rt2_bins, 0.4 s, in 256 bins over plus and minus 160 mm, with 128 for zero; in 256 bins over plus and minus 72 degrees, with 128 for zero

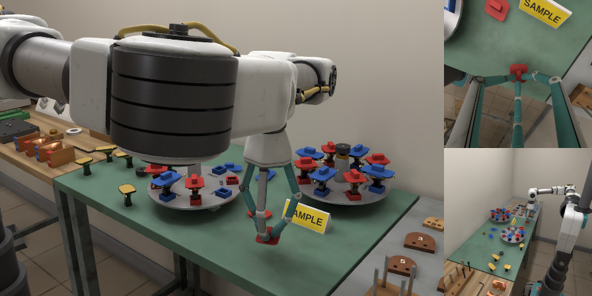R 384 -423 59, 0 1 -100, 0 -100 -1, 7, tips 0 -10 198, 11 7 199, -6 3 199. Base. Camera -134 -880 496, 63 69 -36, 73 -68 -3

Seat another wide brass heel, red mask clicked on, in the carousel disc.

0 137 190 163 128 127 151 255 128 128 128 128 128 128 128 128 128 128 128 128
